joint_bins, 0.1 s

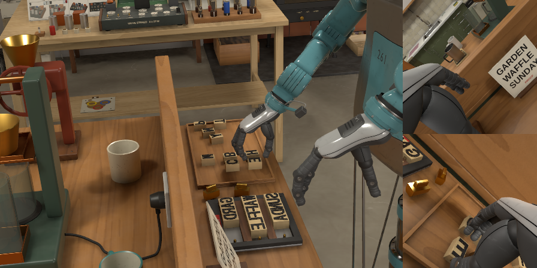R joints -9 52 -30 128 1 -68 67, 326 -289 47, 0 -1 -100, 98 -21 0, 41, tips 16 19 124, 21 74 125, 4 75 125. L joints 52 84 -43 126 74 -65 28, 416 340 312, 0 0 -100, -97 26 0, 96, tips 15 12 123, 21 -106 124, 4 -106 125. Torso joints 445. Base. Camera 834 1122 853, -23 -87 -44, -96 28 -5

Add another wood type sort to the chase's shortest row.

128 126 128 125 127 130 129 108 128 128 128 128 128 128 128 128 128 128 128 128 128 128 128 128 255 128 128 128 128 128 128 128 128 128 128 128 128 128
